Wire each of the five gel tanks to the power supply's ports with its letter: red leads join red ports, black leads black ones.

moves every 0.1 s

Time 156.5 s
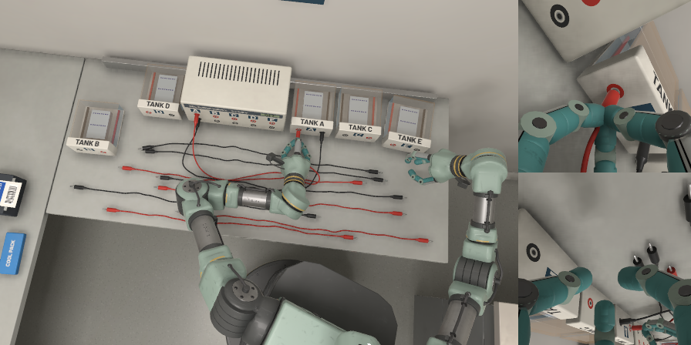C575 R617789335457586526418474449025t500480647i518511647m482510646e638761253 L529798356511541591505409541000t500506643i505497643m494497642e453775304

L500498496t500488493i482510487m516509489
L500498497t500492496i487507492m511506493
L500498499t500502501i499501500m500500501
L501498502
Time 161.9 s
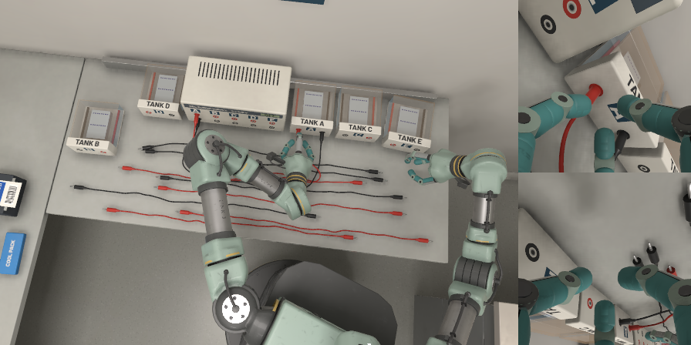C575 R616789335457586526418474449025t500480647i518511647m482510646e638761253 L530790353508546589499411546026t500521646i518489647m482489647e467731324

R496499499 L514491495486481488500
R496499499 L516489494485480487500
R495499499500501500500 L518489493485480487500
R495499498 L519489493485481487500
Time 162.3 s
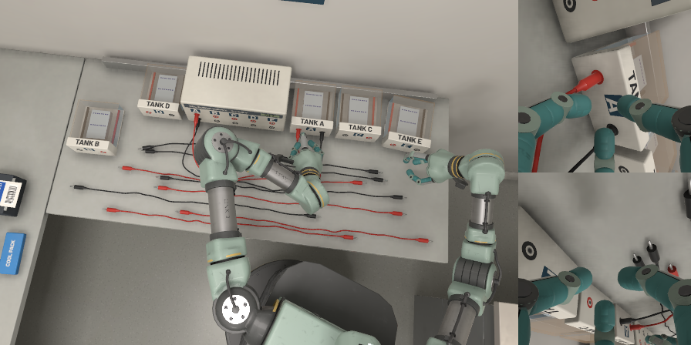C575 R615789335457586527417475450025t500480647i518511647m482510646e638762253 L535788352498558581477420556026t500521646i518489647m482489647e473728325

R495499498 L519489493485481487500
R495499498500501500500 L519490493485481487500
R495499499 L519491493484480487500
R494499499 L520492493484480487500
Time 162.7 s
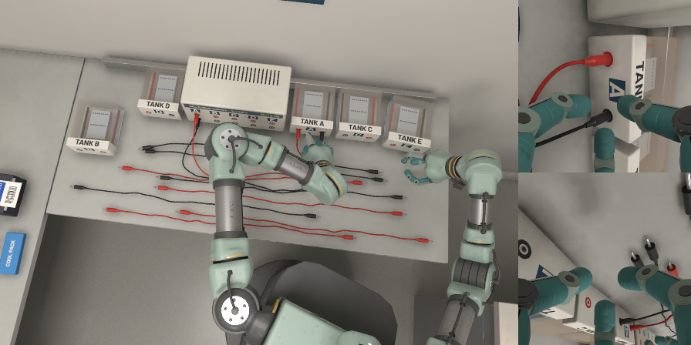C575 R614789335458586527417475451025t500480647i518511647m482510646e638763253 L540786350491571570455434561026t500521646i518489647m482489647e480723326

R494499499500501500500 L520492494484480487500
R493500499 L520493494485481488500
R493500498 L519494494485481487500
R493500498500501500500 L520495493485481487500
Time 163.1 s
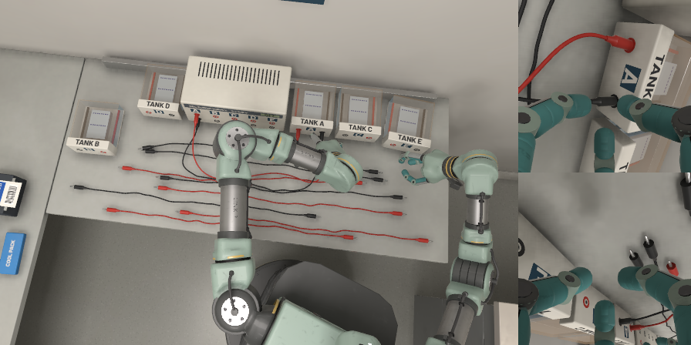C575 R612789335458586527416475451025t500480647i518511647m482510646e637763253 L546785348489582556435451559026t500521646i518489647m482489647e485720326

R493499498 L519495493485480487500
R493500499501501500500 L520495494485480487500
R493500499501501500500 L519496494485480487500
R493501499 L519497494485481487500
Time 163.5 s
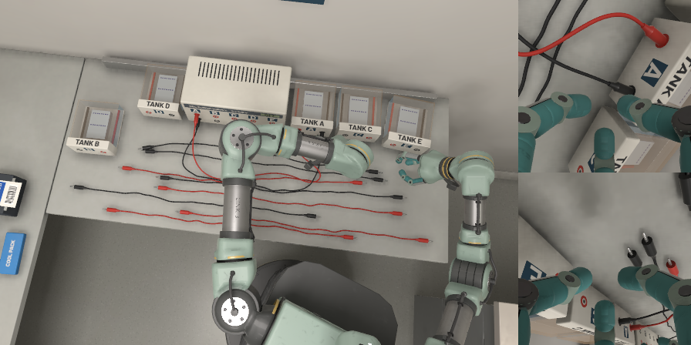C575 R610790335458586528416475452025t500480647i518511647m482510646e637764253 L552784347491591540418470550026t500521646i518489647m482489647e488718326

R493500499500501500500 L519498494485481487500
R493501499 L519499494485481487500
R493501499500501499500 L519499494485481487500
R493501499 L518499494485480487500
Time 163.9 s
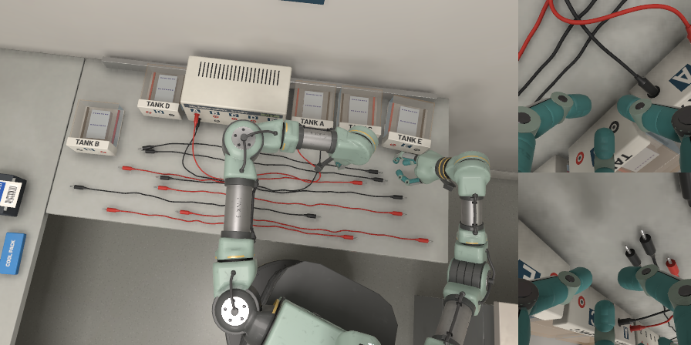C575 R608791335459586529415475453025t500480647i518511647m482510646e636765253 L558784345497597524407489535026t500521646i518489647m482489647e489719326

R493501499500501500500 L518500494485480487500
R494501499500501500500 L518500494485480487500
R494502499 L518501494485481487500
R494502499500501500500 L518502494485481487500
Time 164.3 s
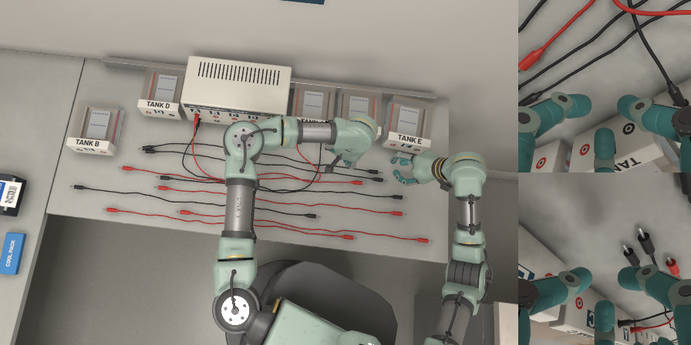C575 R606791335459587529415475454025t500480647i518511647m482510646e635766253 L564785343507599509401506516026t500521646i518489647m482489647e490721327

R495503499 L518503493485481487500
R495503499500501500500 L517503494485480487500
R496503499 L517503494485480487500
R496503499500501500500 L517505494485480487500
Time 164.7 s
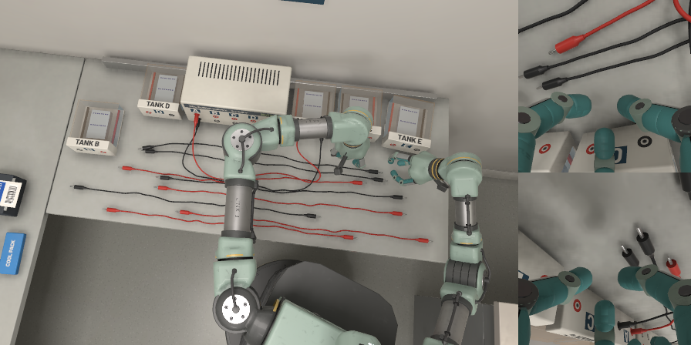C575 R605793336459587529414475455025t500480647i518511647m482510646e634767253 L570786341520598496402520493026t500521646i518489647m482489647e489725327

R497503499 L517506494485481487500
R497503499500501500500 L516507494485481487500
R498503499 L516508494485481487500
R498503499501501500500 L515509494485480487500
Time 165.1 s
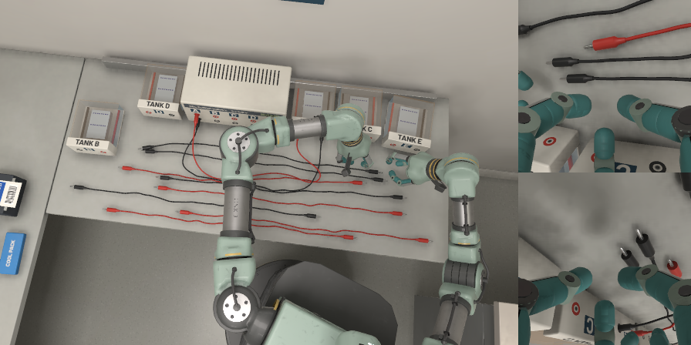C575 R604794336460587529414475455025t500480647i518511647m482510646e634768253 L574788339533594488408529473026t500521646i518489647m482489647e487731327

R499502499 L515510494485480487500
R499502499 L514511494485480487500
R499502499500501500500 L513513494485480487500
R499502499 L511513495485480487500
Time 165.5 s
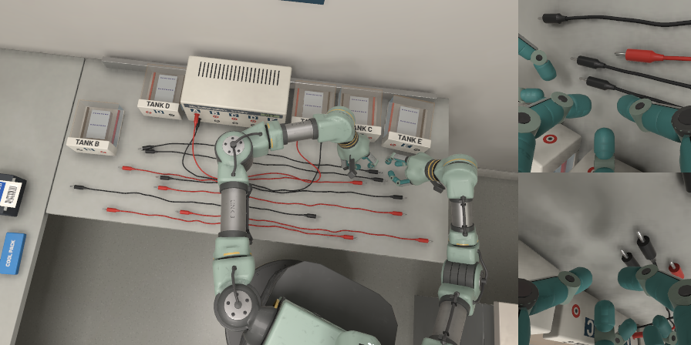C575 R603795336460586530414475456025t500480647i518511647m482510646e634769252 L580792338550584482422535447026t500521646i518489647m482489647e484738326

R499502499 L510514495485481487500
R500502499 L508515496486482488500
R500502499 L506516496488484489500
L504512497492488492500
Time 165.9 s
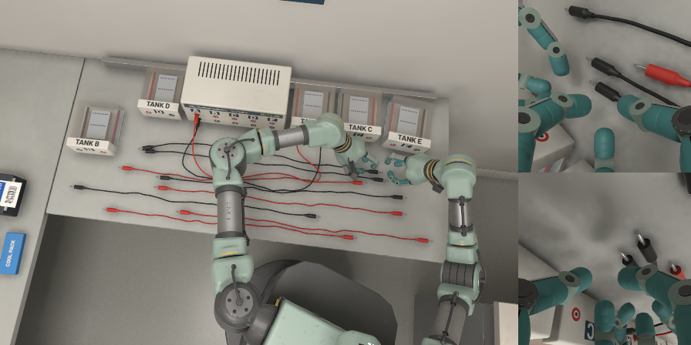C575 R603796336460587530414475456025t500480647i518511647m482510646e633770252 L583796337562576481437535431026t500521646i518489647m482489647e479746324

hold
hold
hold
hold
hold
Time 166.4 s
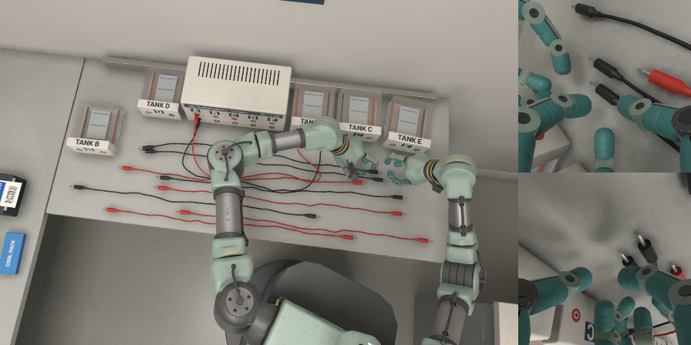C575 R603797336460587530414475456025t500480647i518511647m482510646e633770252 L583798337567572482442535426026t500521646i518489647m482489647e478749323

R496506501 L504505497
R492513504500501500500 L508510496
R489517505 L511514495
R490516505 L511514495
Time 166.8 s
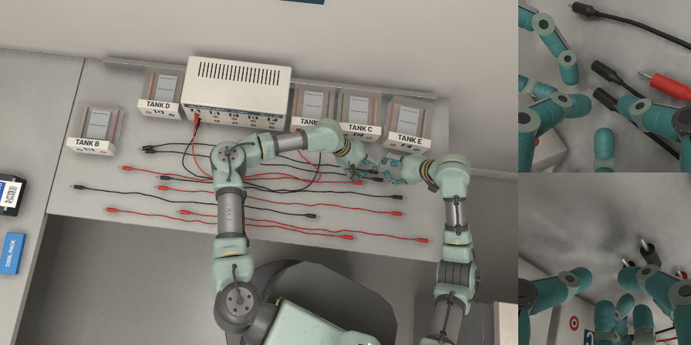C575 R601800337460587530413475457025t500480647i518511647m482510646e631771252 L585801336567572482442534426026t500521646i518489647m482489647e479750323

R493513503500501500500 L510511495500501499500
R497510501 L509509495
R498508500 L507507496
R499506499 L507505496500500500500t500496500i496502500m504502500
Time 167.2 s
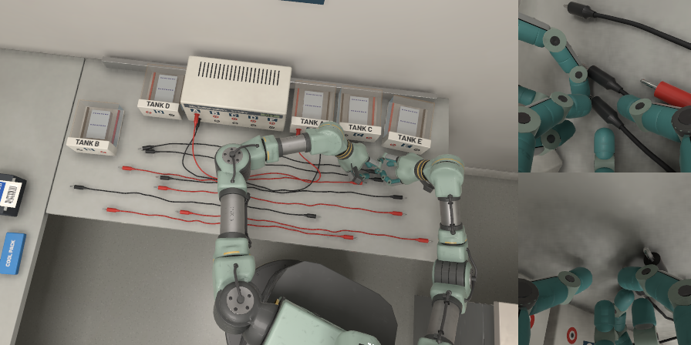C575 R600804338460587530413475458025t500480647i518511647m482510646e629773253 L588804335567572481442535426026t500521646i518489647m482489647e482753323

R500504499 L504504497t500495500i495503500m504503500
L502503498t500495500m504503500
Ri501500500 L500503499t500495500i495503500m505503500
L500503499t500496501i495503500m505503500
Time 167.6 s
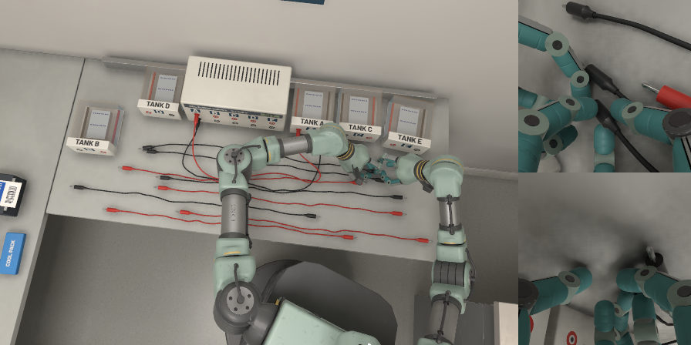C575 R600805338460587530413475458024t500480647i516510646m482510646e629773253 L589806335567572481442535426013t500514646i512493647m487492647e483754322

Lt500501501i495503500m500500499
Lt500502500i495503500m499500499
Ri502501501 Lt500498500i498501499m503503499
Ri503501501 Lt500494497i493504495m509506496
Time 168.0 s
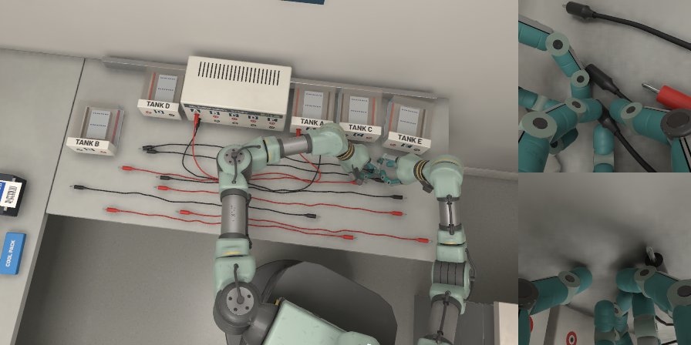C575 R600805338460587530413475458024t500480647i516510646m482510646e629773253 L589806335567571481442535426010t500513647i510494647m487491647e483754322

L500502499t500489496i488507492m515509493
Lt500487494i484509490m517511490
Ri503501501 Lt500488494
hold
Ri504501501
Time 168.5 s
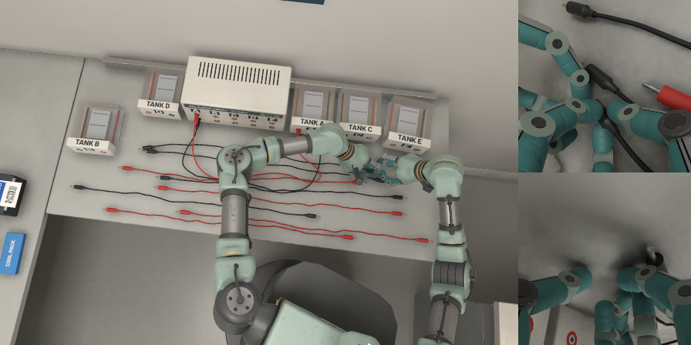C575 R600805338460587530413475458024t500480647i517510646m482510646e629773253 L589806335567571481442535426008t500511646i509495646m489492647e483754322

hold
Ri504501502 Li485508491
hold
R504497498 L499500499
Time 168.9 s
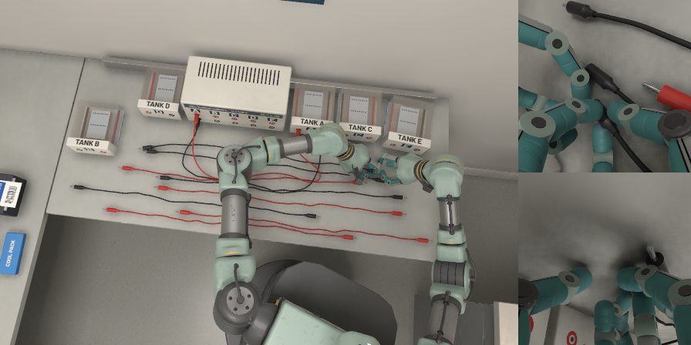C575 R600805338460587530413475458025t500480647i517510646m482510646e629773253 L589806335567571481442535426008t500511646i509495646m489491647e483754322

R518488496e506494500 L499495499
R534478494 L499488499
R549470492i501500500 L500480499t500489495i486507492m515511491
R557466490i498500499 L500473498t500492496i491504495m511509493
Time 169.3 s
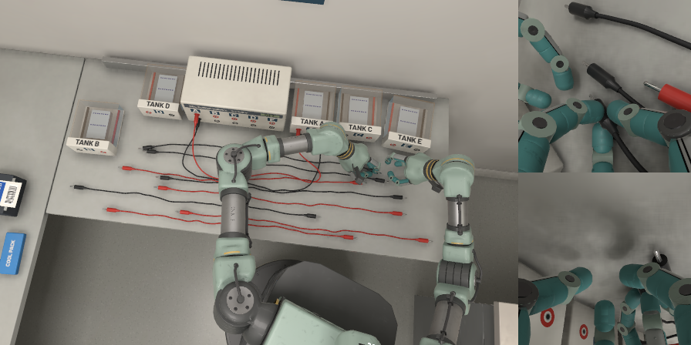C575 R606802338460587530413475458027t500480647i520511648m482510646e632771252 L589805335567572481442535426007t500511646i509495646m489491647e483753323

R562465488 L500470498
R564466488 L500469498m511510493
R565467488 L500469499
R565467488 L500469498
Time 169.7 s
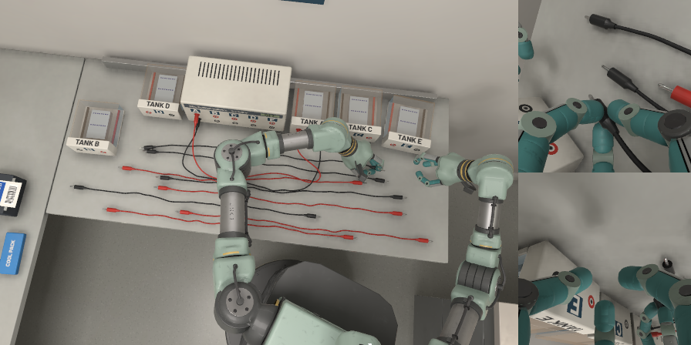C575 R627791335460587531413475458026t500480647i519511647m482510646e641762250 L589795335567572481442535426008t500512646i509495646m488492647e482748324

R565468488 L500470499
R564468488 L500472499
R559470489 L500475499
R551474490 L499480498
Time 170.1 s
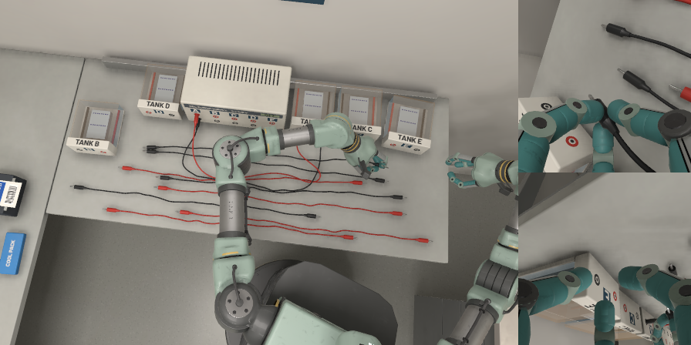C575 R644783332460587530413475458026t500480647i519511647m482510646e648751250 L589788335567572481442535426008t500512646i509495646m488492647e482743325

R533482492 L499486499i491503496m512510493
hold
R506495496
hold
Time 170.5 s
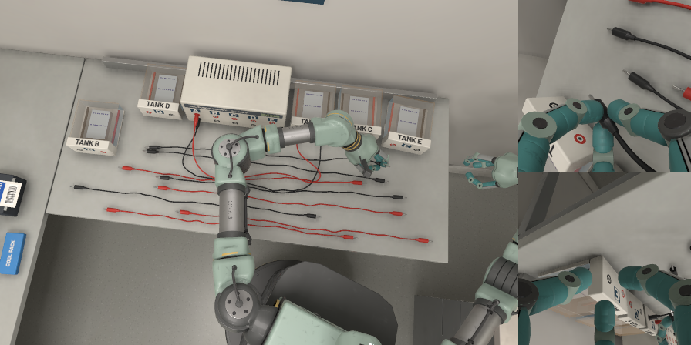C575 R655778331460586530413475457026t500480647i519511647m482510646e649744250 L589784335567572481442535426008t500512646i509495647m488492647e482741325

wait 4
R498499498 L499499498
hold
hold
R498498498 L499499499i492503496m512510492
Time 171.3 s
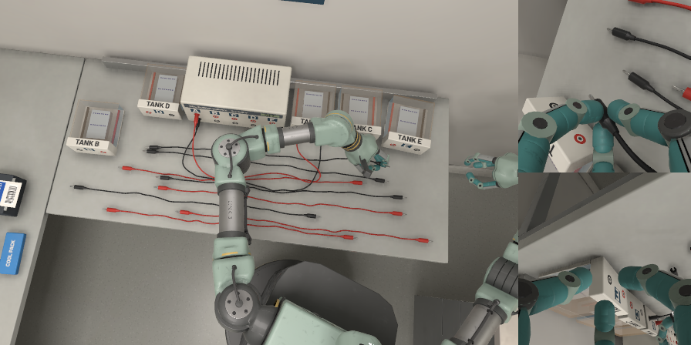C575 R655778331460587530413475458026t500480647i519511647m482510646e649744250 L589784335567572481442535426008t500512646i509495647m488492647e481741325

hold
hold
B499499501
B495494509
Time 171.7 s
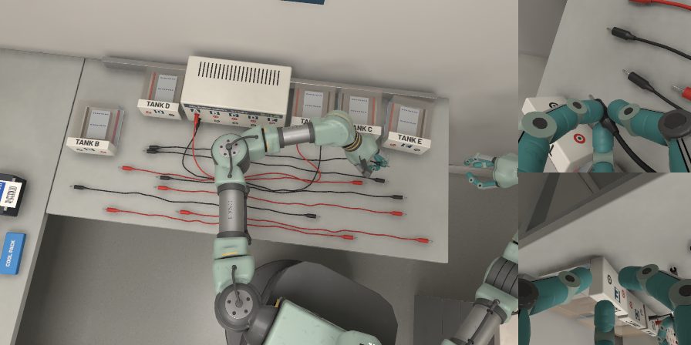C575 R655778331460587530413475457026t500480647i519511647m482510646e649744250 L589784335567572481442534426008t500512646i509495647m488492647e481741325

B489484521
B481473536
B474463548
B469455558
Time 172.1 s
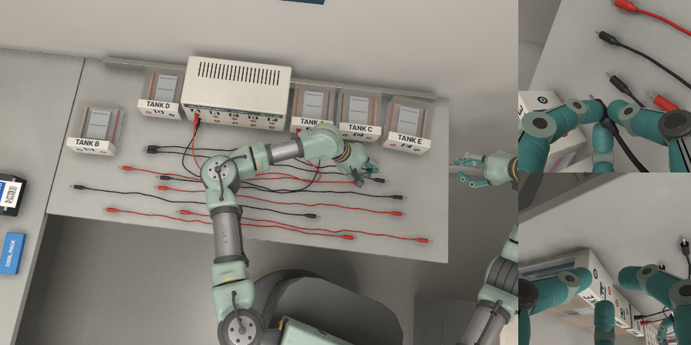C575 R647778331457587526418475448026t500480647i519511647m482510646e650745250 L580784328569572489451534420008t500512646i509495647m488492647e476741310

B466448565
B464444571
R499500499 B463443574
Lt501491495m512511492 B463444573
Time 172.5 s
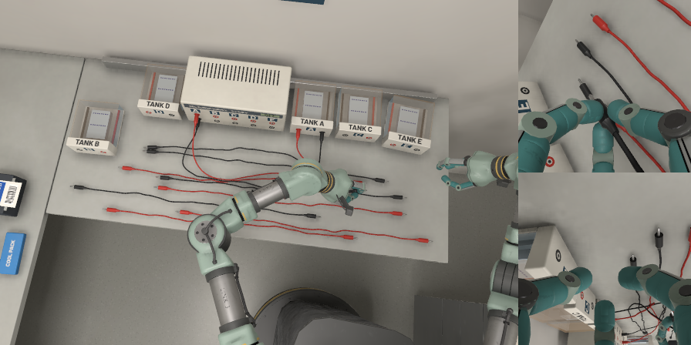C575 R635777328453587518429475435026t500480647i519511647m482510646e652744250 L571784314570572501465535413008t500512646i509495647m488492647e470741274

B465446569
B468451563
B472459554
B477468542
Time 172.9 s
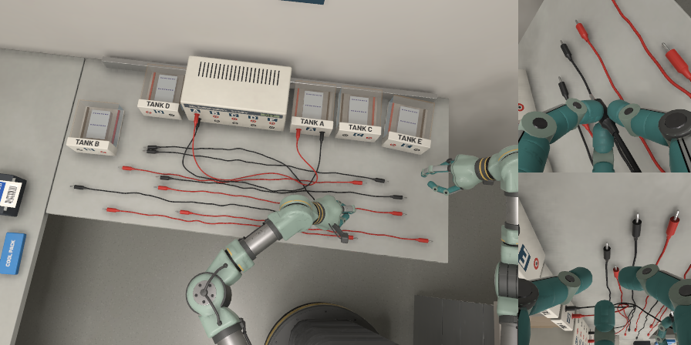C575 R623778323450586509443475422026t500480647i519511647m482510646e654744250 L562784297568572515483535408008t500512646i509495647m488492647e471741241

B484477529
B491488516
hold
hold
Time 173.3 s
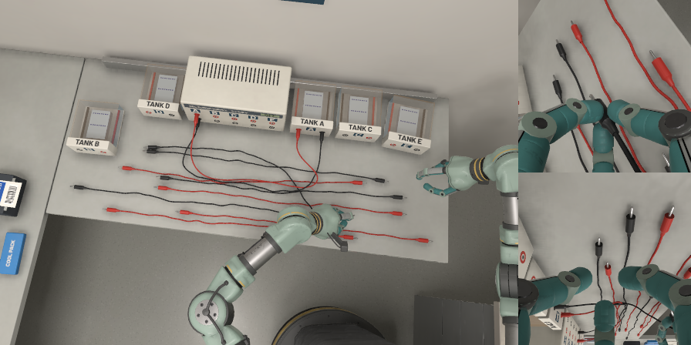C575 R620778322450587506446475420026t500480647i519511647m482510646e655744250 L561784293567572517487535407008t500512646i509495647m488492647e473742231

hold
hold
hold
hold
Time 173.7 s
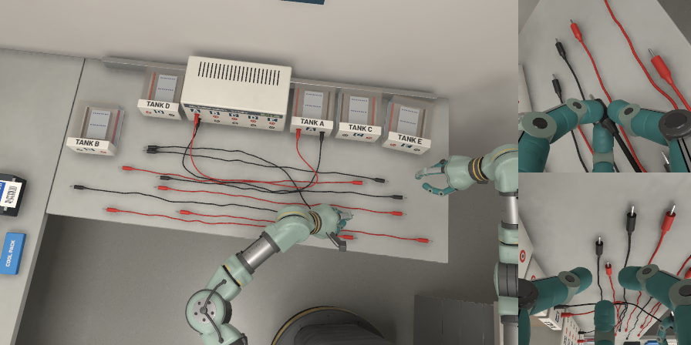C575 R620778322450587507446475420026t500480647i519511647m482510646e655745250 L561784293567572517487535407008t500512646i509495647m488492647e472741231

hold
hold
hold
hold
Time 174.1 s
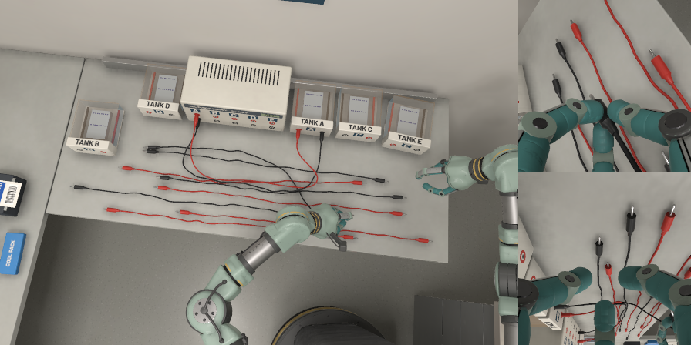C575 R620778322450587506446475420026t500480647i519511647m482510646e655745250 L560784293567572517487535407008t500512646i509495647m488492647e472741231

hold
L501499500500499500500
L501500508502492498500
L503502517504485497500
L504504527506479495500
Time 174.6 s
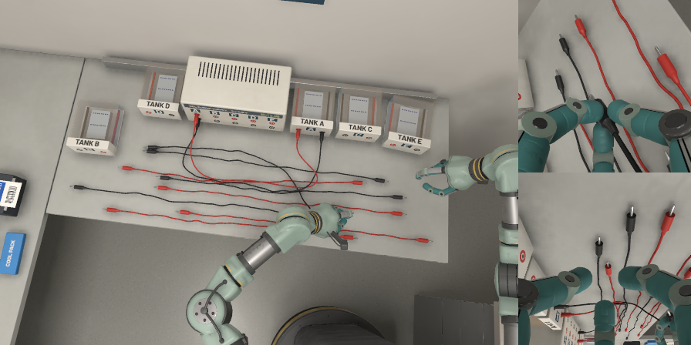C575 R620778322450587506446475420026t500480647i519511647m482510646e655745250 L561784295567571522493536407008t500512646i509495647m488492647e472742231

L506505534507476494500
L507505538507474494500
L507505540507474494500t501490495i492504496m514511491
L507505540507473494500t501489494i490504495m515512490
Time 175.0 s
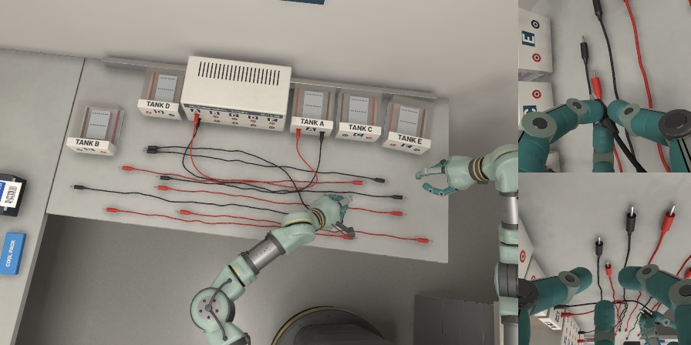C575 R620778322450587506446475420026t500480647i519511647m482510646e655745250 L562786305563566541515541410008t500512646i509495647m488492647e475744232

L507505540508474494500t501487493i489505494m517513488
L507505540508473494500t501487493i488506493
L508505541508473494500t501487493
L508506541507473494500t501487493m517514488
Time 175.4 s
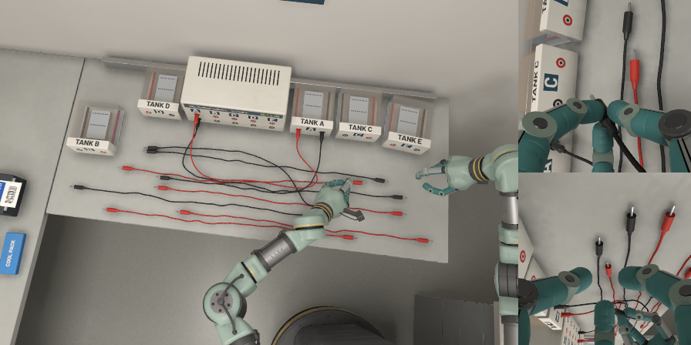C575 R620778322450587506446475420026t500480647i519511647m482510646e655745250 L564788319553559561541545421007t500511646i509495646m489492647e482750235

L508507541507473493500
L507508541507473494500
L507510541508473494500t501487493i489505494
L507512541508473494500
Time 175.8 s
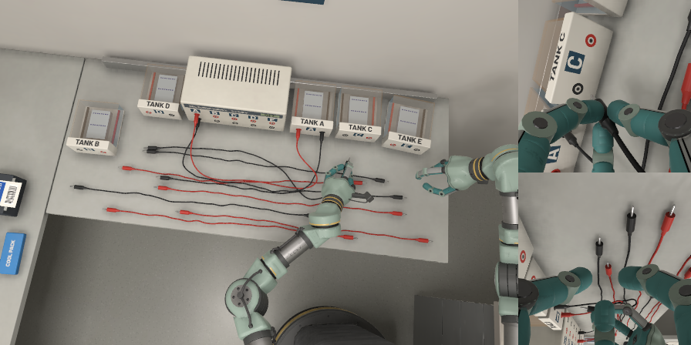C575 R620778322450587506446475420026t500480647i519511647m482510646e655745250 L566790334535550579566547441007t500511646i509496646m489492647e495761237

L506515539508473494500
L506520535507476495500
L505523529505479496500
L503519519504486497500
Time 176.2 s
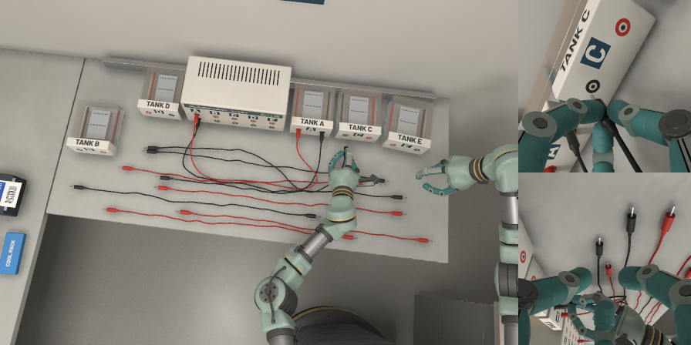C575 R620778322450587506446475420026t500480647i519511647m482510646e655745250 L567795345518543588580546461007t500511646i509495646m489492647e514769237

L501511509
Lt501487493i489504494
Lt501491495i492503496m512511492
L499499499500499500500t501491495
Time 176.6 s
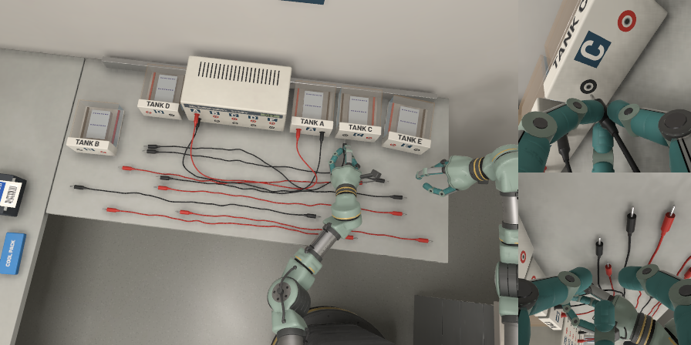C575 R620778322450587506446475420026t500480647i519511647m482510646e655745250 L567799349511540591584546470007t500511646i509495646m489492647e520770237

Lt501491495
Lt501490495
hold
hold
hold
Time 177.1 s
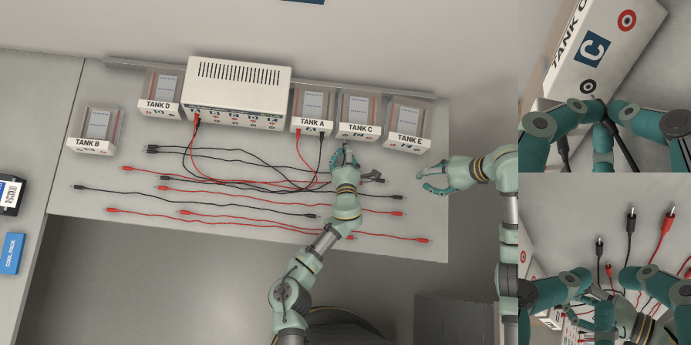C575 R620778322450587506446475420026t500480647i519511647m482510646e655745250 L567799349510541591584546470008t500512646i509495646m489492647e521770237

L498497498
L498497497
hold
hold
hold
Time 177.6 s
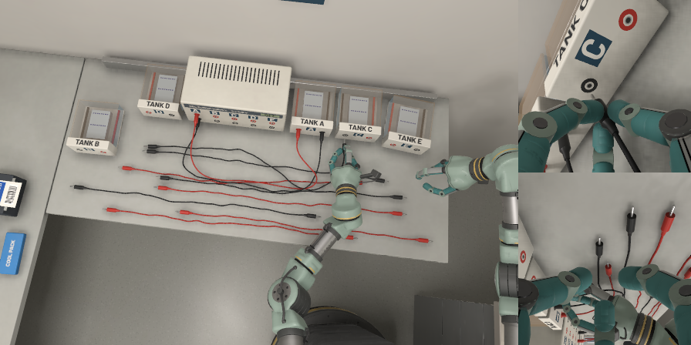C575 R620778322450587506446475420026t500480647i519511647m482510646e655745250 L567799349510541591584546470008t500512646i509495646m489492647e520770237

hold
L499499501499503500500
L499498504499505500500e499487507
L498498506499507500500
L498498506499508500500
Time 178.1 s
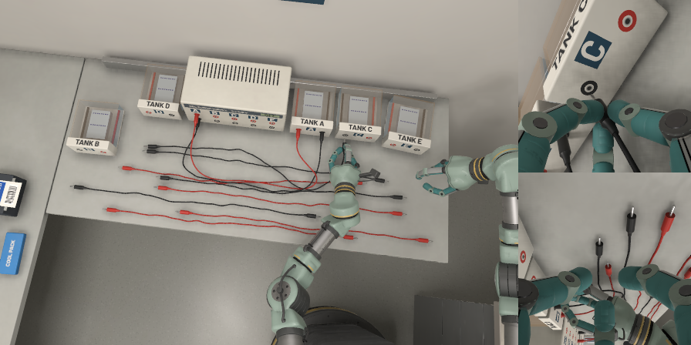C575 R620778322450587506446475420026t500480647i519511647m482510646e655745250 L567799350513541590583546467008t500512646i509495646m489492647e519768238

L498498506
L499498505
L500498505
L501497505
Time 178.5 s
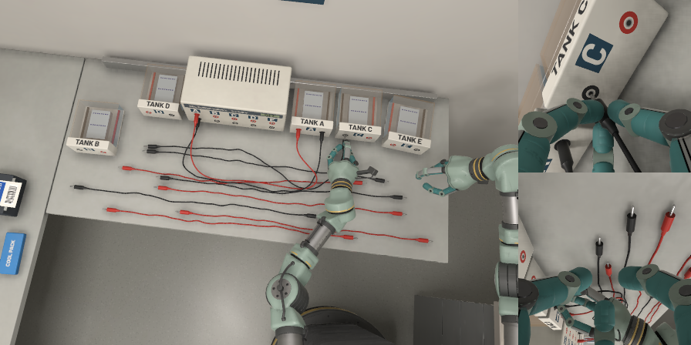C575 R620778322450587506446475420026t500480647i519511647m482510646e655745250 L567799352518542589581545462008t500512646i509495646m489492647e519765240

L500498506
L501498506
L500498506
L500497506t501489495m514512491
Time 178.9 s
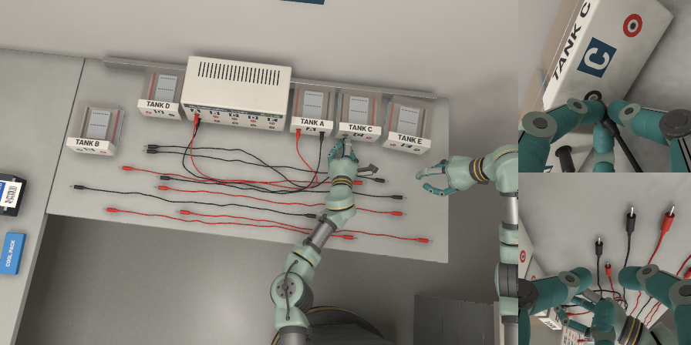C575 R620778322450587507446475420026t500480647i519511647m482510646e655745250 L568799354518542589581545462007t500512646i508496646m488492647e522764240

Lt501488494i490504495m516513489
L500498502t501487493i489505494m517513488
Lt501487493i489504494
Lt501487493i490504495
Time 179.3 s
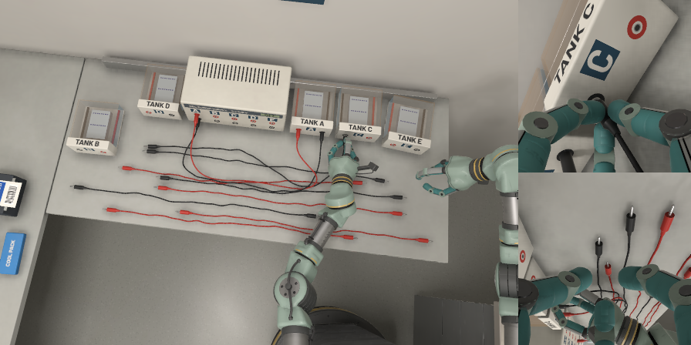C575 R620778322450587507446475420026t500480647i519511647m482510646e655745250 L568799355518542589581545462007t500512646i508496646m488493646e524763241

Lt501487493
hold
Lt501490495i493503496m513510492
Lt500497499i497501499m505503498
L499498499t500501500i501500500m499500500
L499498498t500502500i502499500m499499500
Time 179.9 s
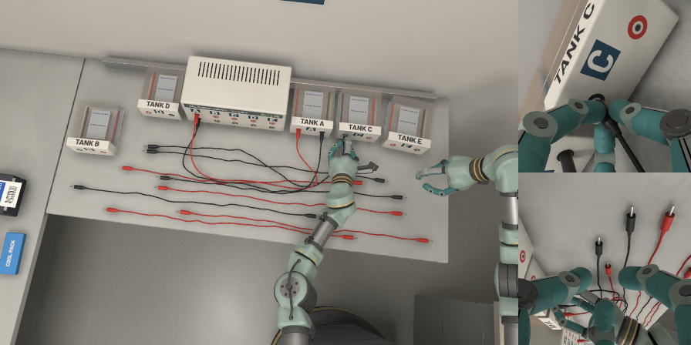C575 R620778322450587507446475420026t500480647i519511647m482510646e655745250 L568799355518542589581545462009t500513647i508496646m487493647e524762241

L499499496t500503499i503498500m498498499
L499499492500498500500i504497500m498499499
L498498487501495500500t500499500i500499500m501501499
L498497485501493500500t500493498i492504496m510506496
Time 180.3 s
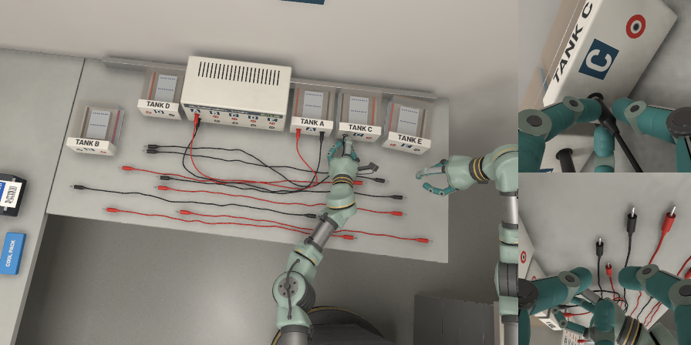C575 R620778323450587506446475420026t500480647i519511647m482510646e655745250 L568799355517542589581545463014t500516646i511494646m485491646e523764240

L497496485502493500500t500485493i481510489m519511489
L498497488501494500500t500479488i474515480m527516481
Lt500486492i481511486m519511487
L499498495t500491495i486508491m512507492
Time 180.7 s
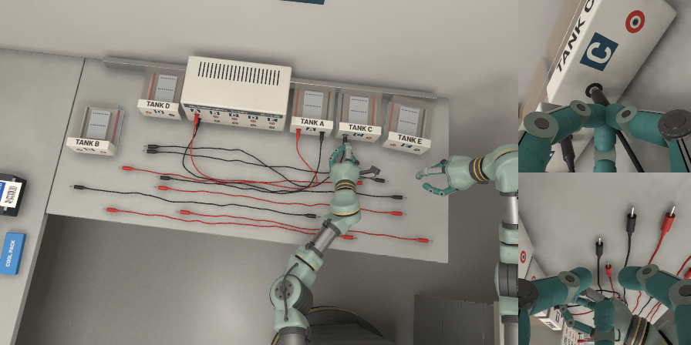C575 R620778323450587506446475420026t500480647i519511647m482510646e655745250 L567798351511541591583546469000t500508643i505498643m494497643e522768239

L499498498t500495498i490505495m507504496
L499498500t500499500i495502498m502501499
L499498502t500499500i497501499m501500500
L500497504t500498499i496502498m503501499
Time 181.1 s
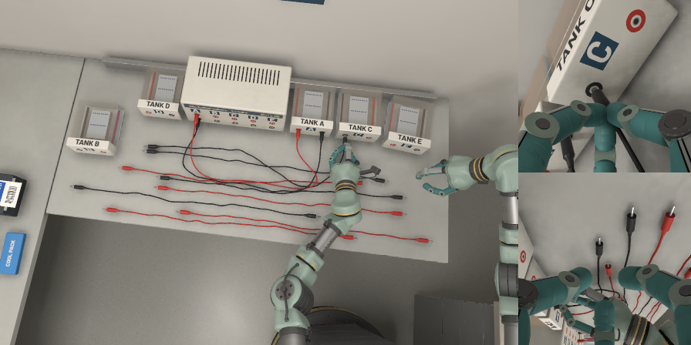C575 R620778322450587506446475420026t500480647i519511647m482510646e655745250 L567798351510541591584546470000t500510645i505498644m492496644e522768239

L500496506t500496498i494503497m505502498
L500496508t500498499i496501498m503501499
L500496508
L500496508
